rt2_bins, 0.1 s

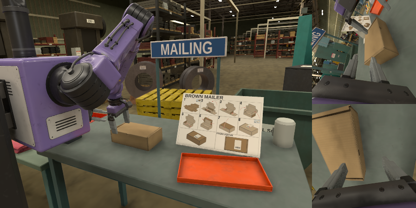R 415 -28 119, 17 2 -99, -98 -9 -17, 94. L 453 128 134, 50 -84 -22, -32 6 -94, 34. Base. Camera -254 -681 476, 81 53 -27, 54 -84 -4

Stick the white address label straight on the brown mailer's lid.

0 128 128 128 128 128 128 0 128 128 128 128 128 128 163 112 128 139
